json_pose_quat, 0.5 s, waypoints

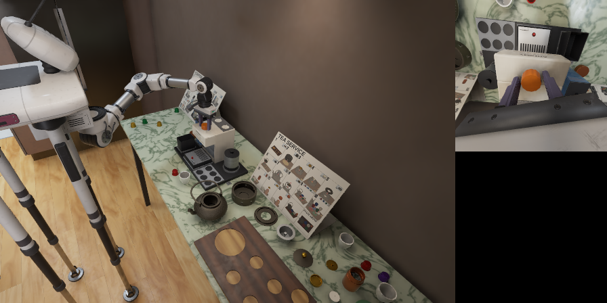R 736 -101 235, -1 -1 -100, -31 95 -1, 46. Base. Camera 193 -1096 964, 45 64 -62, 84 -54 4
{"arm": {"position": [0.736, -0.101, 0.235], "rotation": [0.003, 0.156, -0.988, 0.004], "gripper": 0.046}, "base": [0.000, 0.000, 0.000]}

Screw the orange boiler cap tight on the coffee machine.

{"arm": {"position": [0.737, -0.101, 0.236], "rotation": [0.005, 0.684, -0.730, 0.006], "gripper": 0.045}}
